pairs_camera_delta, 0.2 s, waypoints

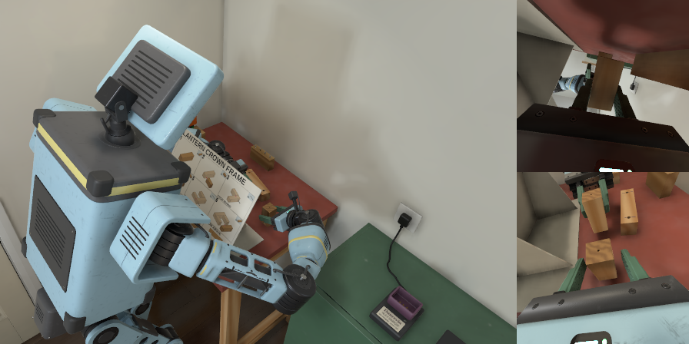R 41 150 1410, -62 -7 78, 74 -39 55, 64. L -39 67 1462, 62 70 -34, 74 -39 55, 37. Base. Camera 1072, 8 -76 -65

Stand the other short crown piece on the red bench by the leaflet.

R: position x=+0 y=+0 z=+0 | L: position x=-2 y=+8 z=+6 rotation rx=-0.2 ry=-0.1 rz=+0.2 grip=-10
